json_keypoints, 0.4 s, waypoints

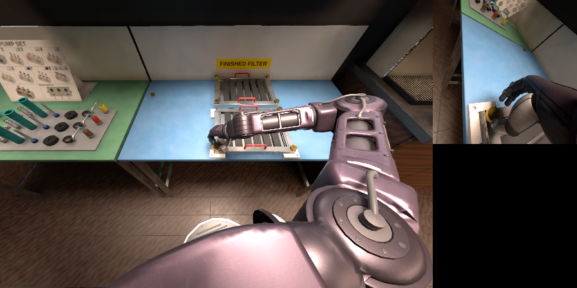R 437 -145 71, 0 0 -100, 90 44 0, 32, tips 13 17 104, 20 61 105, 5 62 105, -8 34 55, -18 32 50. Base. Head -20 56. Camera 118 -27 574, 53 -19 -83, -34 -94 0
{"arm": {"points": [436.8, -145.3, 191.3, 413.9, -156.4, 71.2, 460.4, -133.9, 71.4], "thumb": [12.9, 16.9, 104.3], "index": [20.3, 60.9, 104.8], "middle": [5.2, 61.6, 105.0], "ring": [-8.3, 34.1, 55.2], "little": [-17.9, 32.4, 49.9]}, "base": [0.0, 0.0, 0.000], "head": [-0.349, 0.976]}

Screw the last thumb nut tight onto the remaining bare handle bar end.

{"arm": {"points": [434.3, -145.7, 192.2, 411.5, -156.8, 72.1, 458.1, -134.2, 72.3], "thumb": [12.8, 17.1, 104.3], "index": [20.2, 61.2, 104.8], "middle": [5.2, 61.5, 105.0], "ring": [-8.3, 34.1, 55.4], "little": [-17.4, 32.2, 49.1]}, "base": [12.1, 4.3, 0.000], "head": [-0.347, 0.975]}
